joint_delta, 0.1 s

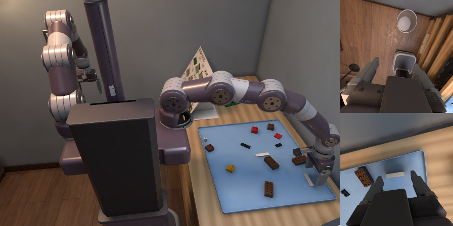R joints 106 74 9 47 3 43 -14, -86 -740 58, 0 -12 -99, -100 6 -1, 77. L joints 5 32 19 92 0 37 -5, 477 225 197, 0 0 -100, 0 -100 0, 94. Torso joints 803. Base. Camera -650 -115 886, 79 -6 -62, -10 -99 -4

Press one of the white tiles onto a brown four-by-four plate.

R502518494484498504506500 B500500500
